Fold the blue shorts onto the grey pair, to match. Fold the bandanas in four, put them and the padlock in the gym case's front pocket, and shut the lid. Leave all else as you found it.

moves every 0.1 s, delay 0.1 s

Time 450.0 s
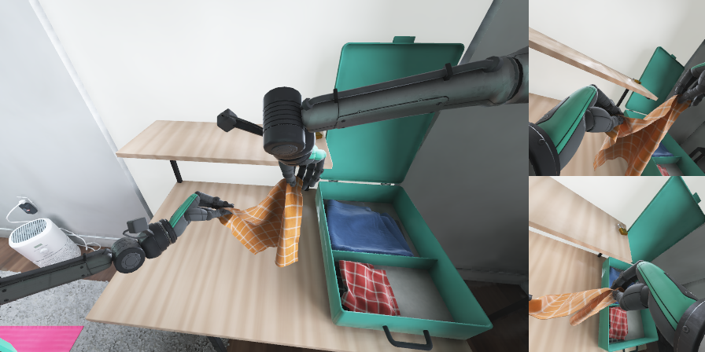C539 R513572334501600504545496589000t513549621i522554625m504556624r488550622l472552610e579504284 L473594337594532515507527404000t513457625i520448626m502452626r488453622l472451609e374559251 E506537

R500507493497490501500 L493496495494507512500
R499508492497491501500 L494495494495505515500
R499508492497490501500 L495496494496503517500
R500508492498490501500 L495496495497503517500
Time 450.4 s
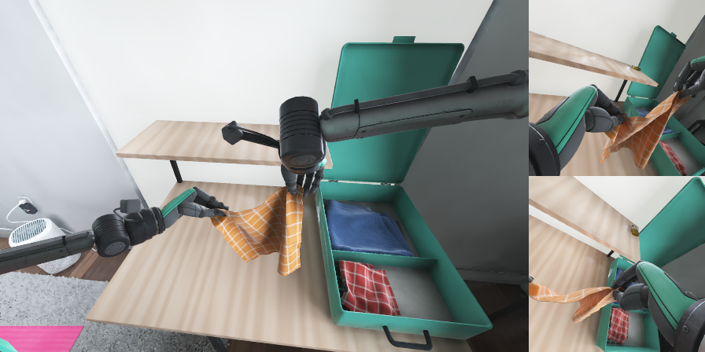C539 R513575330499600500531500595000t513549621i522554625m504556624r488550622l472552610e584506282 L469593334587550504494519402000t513457625i520448626m502452626r488453622l472451609e371547253 E506537

R499508492498491500500 L495496494497503517500
R499508492497491500500 L495496494496504517500
R498507492497491501500 L495497494496504517500
R498507492497491501500 L495497495497503517500
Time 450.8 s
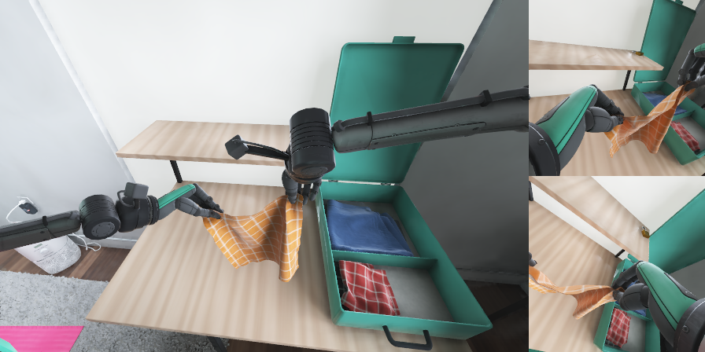C539 R513578327499600496518504598000t513549621i522554625m504556624r488550622l472552610e588509281 L466593332572569498486511402000t513457625i520448626m502452626r488453622l472451609e370541252 E506537

R499507493497492501500 L495497495497503517500
R499507493497493501500 L495497494497504518500
R498507493497494501500 L495498494498505518500
R497506493497494501500 L495499495498505517500e501502509
